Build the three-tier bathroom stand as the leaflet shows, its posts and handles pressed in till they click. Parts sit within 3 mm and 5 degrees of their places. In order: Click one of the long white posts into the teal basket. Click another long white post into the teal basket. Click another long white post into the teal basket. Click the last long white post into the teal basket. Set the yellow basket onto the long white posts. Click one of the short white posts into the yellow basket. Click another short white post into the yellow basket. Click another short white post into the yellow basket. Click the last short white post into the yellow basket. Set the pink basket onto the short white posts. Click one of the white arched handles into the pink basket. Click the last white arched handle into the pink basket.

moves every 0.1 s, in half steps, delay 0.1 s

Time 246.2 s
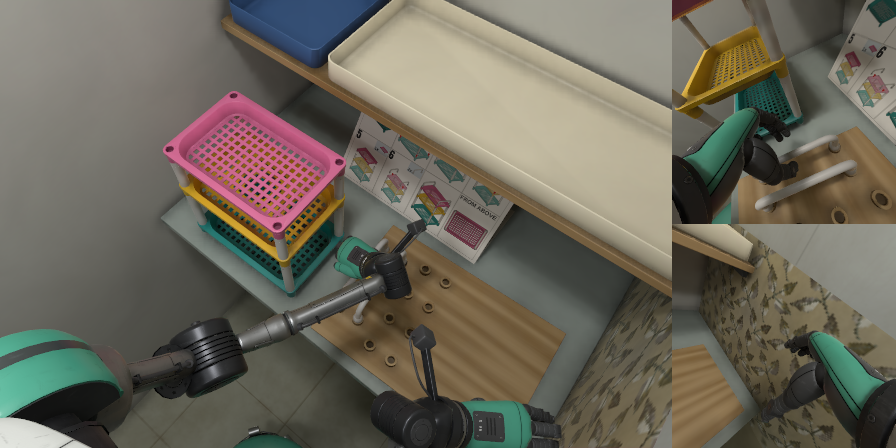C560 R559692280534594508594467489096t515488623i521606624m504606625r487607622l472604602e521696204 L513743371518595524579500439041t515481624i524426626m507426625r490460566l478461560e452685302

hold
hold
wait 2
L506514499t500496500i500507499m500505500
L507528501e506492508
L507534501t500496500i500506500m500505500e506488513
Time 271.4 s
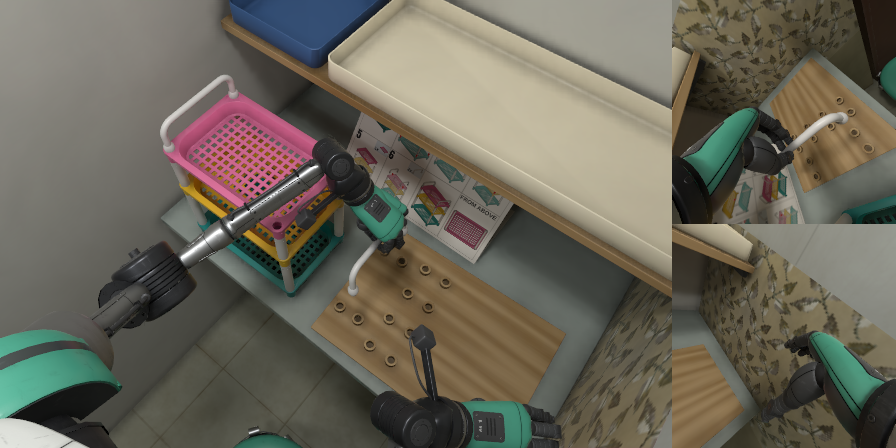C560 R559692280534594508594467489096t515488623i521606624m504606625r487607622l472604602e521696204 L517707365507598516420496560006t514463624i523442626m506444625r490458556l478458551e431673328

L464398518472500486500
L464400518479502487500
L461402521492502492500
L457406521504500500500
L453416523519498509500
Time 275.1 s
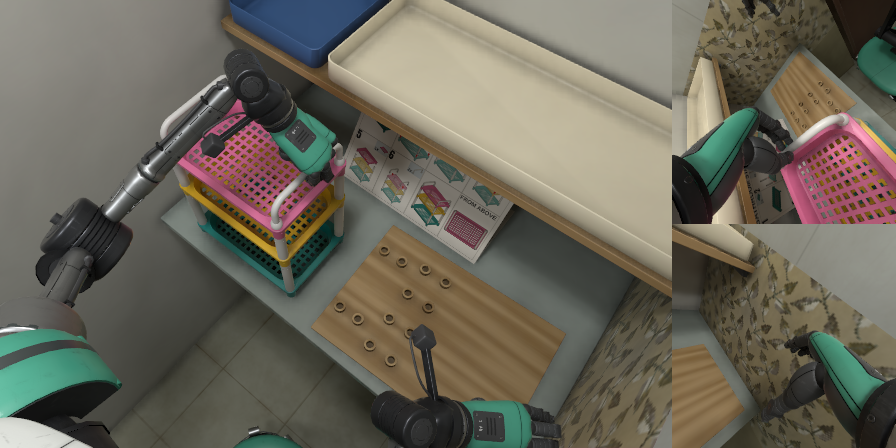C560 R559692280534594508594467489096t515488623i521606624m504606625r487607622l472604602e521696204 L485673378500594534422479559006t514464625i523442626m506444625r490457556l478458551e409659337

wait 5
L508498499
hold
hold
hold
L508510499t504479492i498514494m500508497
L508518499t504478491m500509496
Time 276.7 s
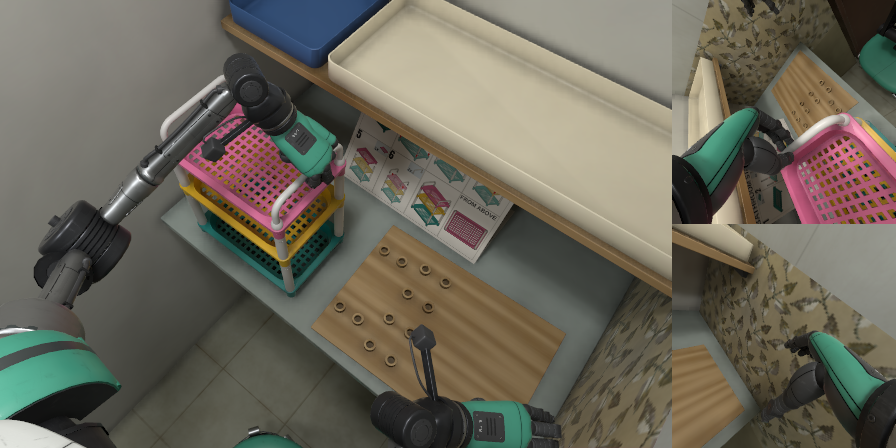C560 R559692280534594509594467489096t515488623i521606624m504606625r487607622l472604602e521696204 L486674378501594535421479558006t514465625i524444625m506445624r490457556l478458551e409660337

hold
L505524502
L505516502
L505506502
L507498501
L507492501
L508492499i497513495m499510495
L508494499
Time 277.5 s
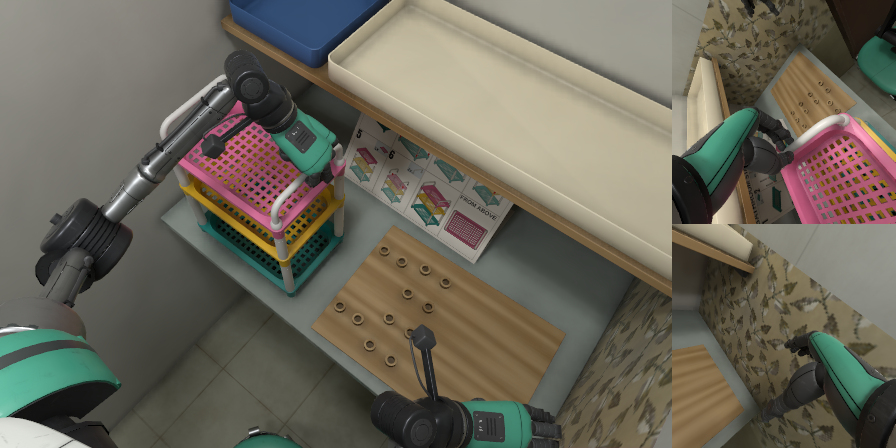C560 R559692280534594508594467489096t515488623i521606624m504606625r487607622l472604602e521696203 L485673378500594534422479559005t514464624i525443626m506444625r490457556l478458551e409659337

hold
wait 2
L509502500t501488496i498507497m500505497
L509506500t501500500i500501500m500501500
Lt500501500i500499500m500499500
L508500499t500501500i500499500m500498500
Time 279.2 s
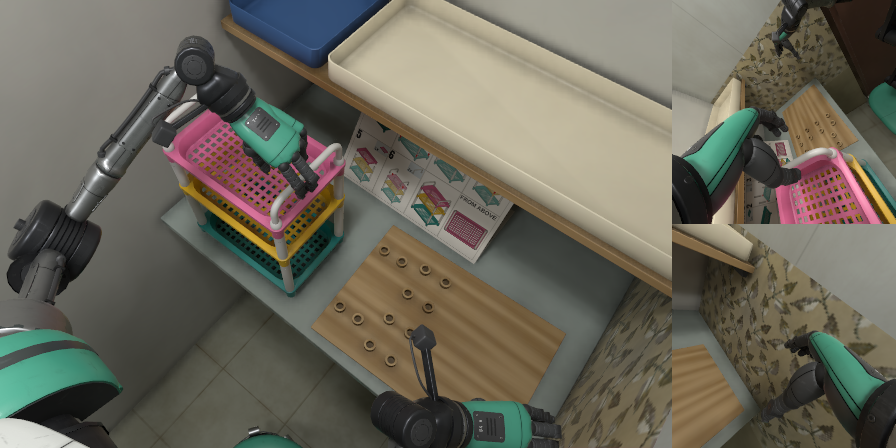C560 R559692280534594508594467489096t515488623i521606624m504606625r487607622l472604602e521696204 L476661365514599508418507557068t515494625i524412625m506412625r490459563l478461557e397658335

L455488432469500485500r500500502
L454490429475500487500
L464490442481500491500r500501501
L478494459484500494500
L494496481
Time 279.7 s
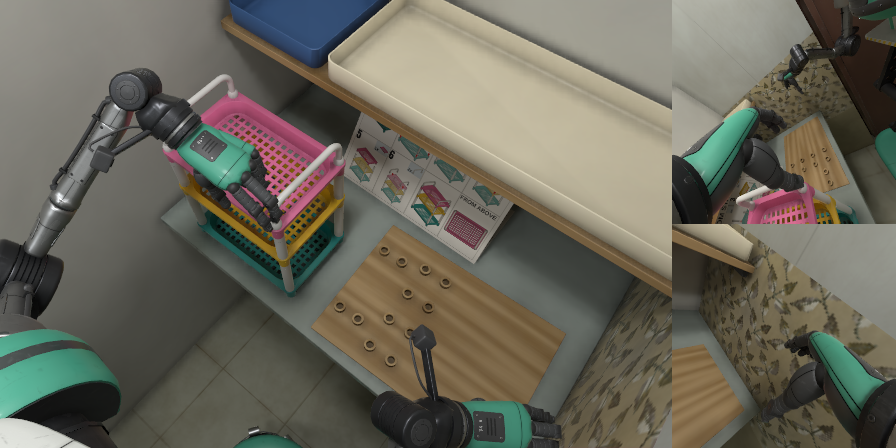C560 R559692280534594508594467489096t515488623i521606624m504606625r487607622l472604602e521696204 L464658348528595486420531552080t515501624i524406625m506406625r490459565l479461560e384666324

L504500494496500500500
hold
hold
hold
hold
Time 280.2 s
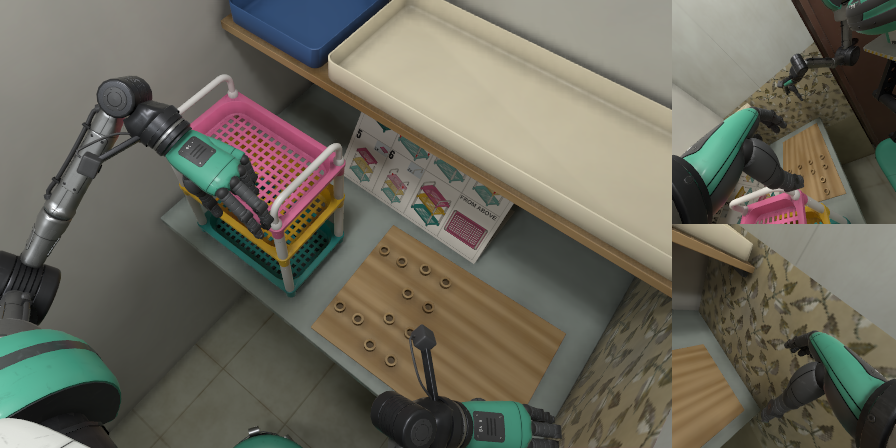C560 R559692280534594508594467489096t515488623i521606624m504606625r487607622l472604602e521696204 L462658345530594482421535551080t515501624i524406625m506406625r490460566l479461560e383668322

L511500500
hold
hold
hold
hold
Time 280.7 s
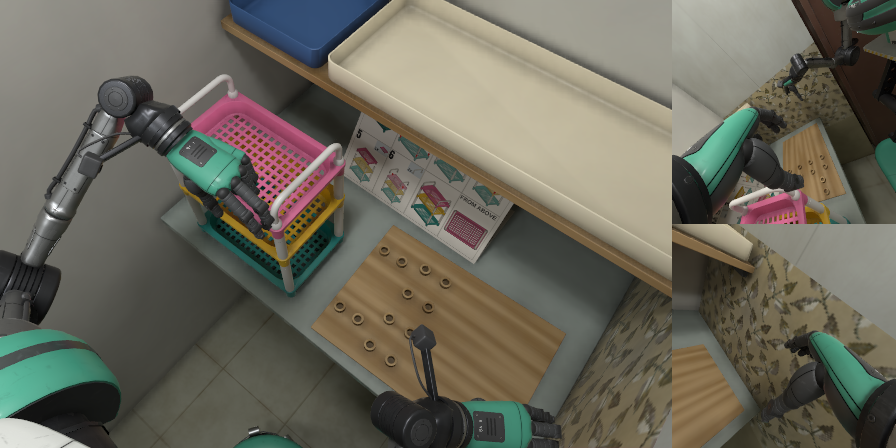C560 R559692280534594508594467489096t515488623i521606624m504606625r487607622l472604602e521696204 L462658345529594482421534551080t515501624i524406625m506406625r490460566l479461560e383668322

hold
hold
hold
hold
hold
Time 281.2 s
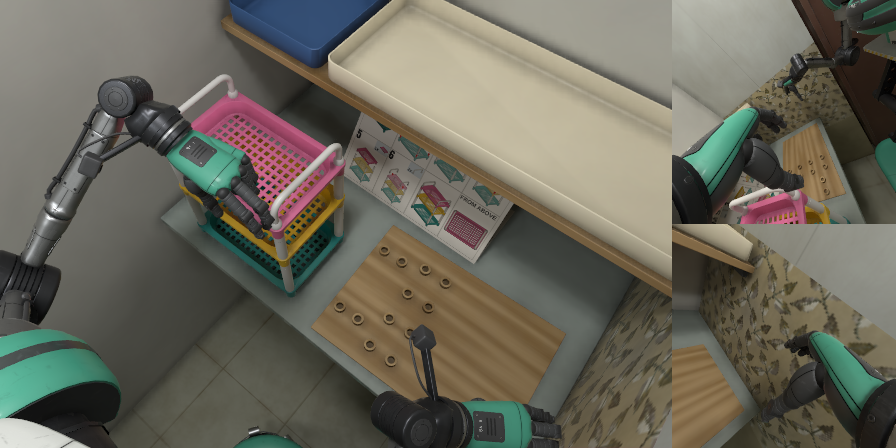C560 R559692280534594508594467489096t515488623i521606624m504606625r487607622l472604602e521696204 L462658345529594482421534551080t515501624i524406625m506406625r490460566l479461560e383668322

done
